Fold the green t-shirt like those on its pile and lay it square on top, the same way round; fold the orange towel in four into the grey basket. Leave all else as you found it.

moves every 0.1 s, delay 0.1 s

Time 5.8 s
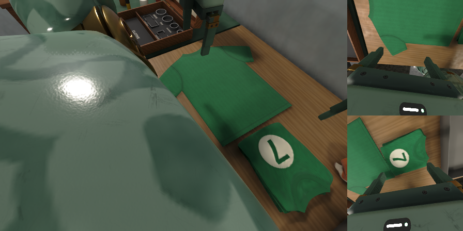C563 R583564267500600500535500406110e589507195 L515563340500600500535500406110e446486341 E569562

hold
E492498
E470494
E439488
E406482
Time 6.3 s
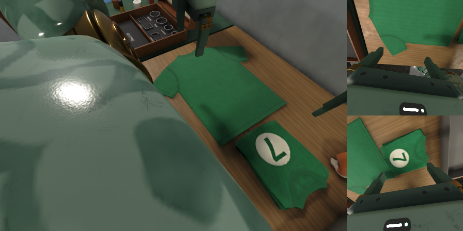C562 R579564275500600500545500411110e593508204 L503563340500600500544500410110e435486334 E563561

E379477
E361473
E353471
E357472
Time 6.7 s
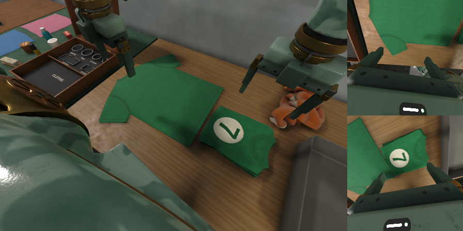C556 R543567308500600500586500448110e593510256 L445565323500600500585500448110e390488282 E531555

E372475
E397480
E431486
hold
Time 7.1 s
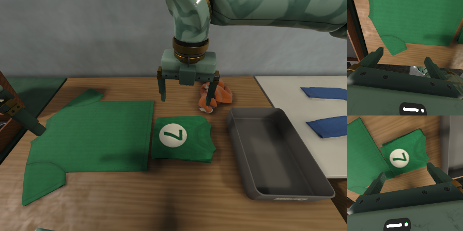C550 R502569318500600500600500494110e570512295 L408567285500600500600500494110e379490223 E503549

hold
hold
hold
hold
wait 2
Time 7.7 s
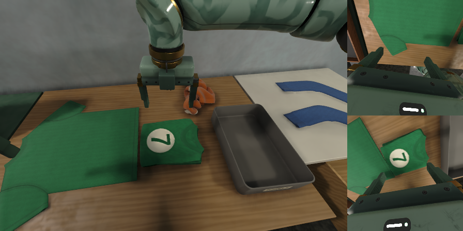C550 R497569318500600500600500500110e567512298 L405567280500600500600500499110e379491216 E500549

E508509
E531532
E558559
E575575
E569568
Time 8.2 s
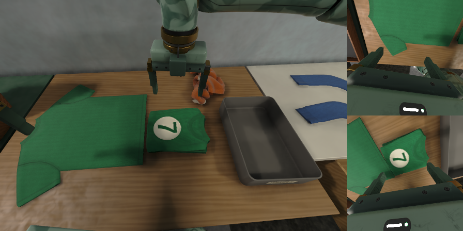C558 R510566319500600500599500485110e576509290 L413564296500600500599500484110e378488236 E509557

E545544
hold
hold
hold
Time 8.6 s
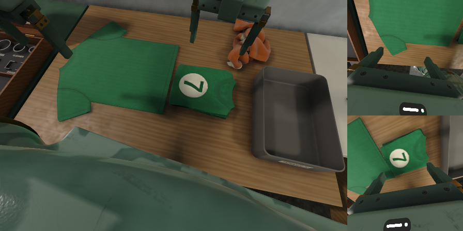C569 R527562319500600500594500466110e586506277 L428561315500600500594500465110e382484263 E520568

hold
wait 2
R500498499 L500498499
R500493499e498490497 L500493499e504488497
R500485499501500500500e496480494 L500486499501500500500e507476496
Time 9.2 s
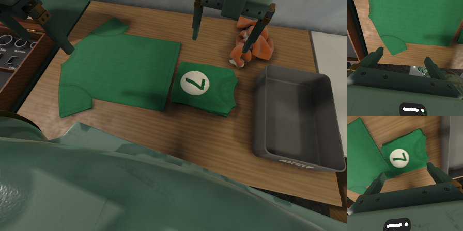C570 R528562319500600500594500466110e586504276 L428560315500600500594500465110e383482263 E520569

R500477498e494473492 L499478498e507469495
R499473498e493471491 L499473498e506469495
R500475499e493473492 L500475499e505472497
R500479500e494477494 L500480500e503476499
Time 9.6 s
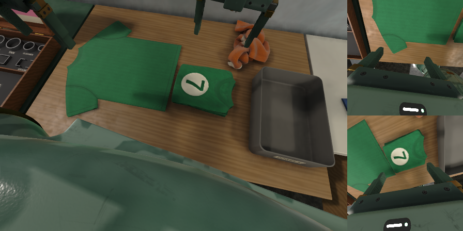C570 R529560322500600501594500466110e585500277 L429559319500600501594500465110e387478265 E520569

R500480500e494479494 L500480500e502477499
R500481500e495480495 L500481500e501478500
R500481500e495479495 L500480500e501478501
R500482500e495479495 L500480500e501478501
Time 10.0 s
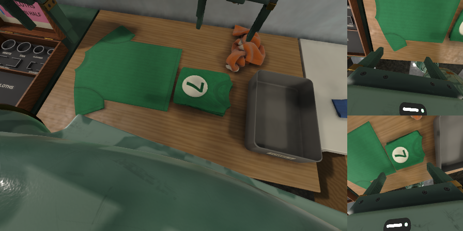C570 R530560326500600501594501466110e584500278 L431559322500600501594500465110e389477269 E520569

R501484500e495480496 L501483500e501478503
R501489500e496485497 L501489500e501482505
R500496500499500500500 L500496501e501491504
L500500501499500500500
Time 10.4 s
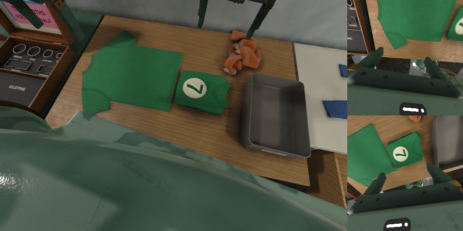C570 R532563330500600500594500466110e583502280 L432562326500600501594500465110e391478274 E520569

hold
hold
hold
B501501501
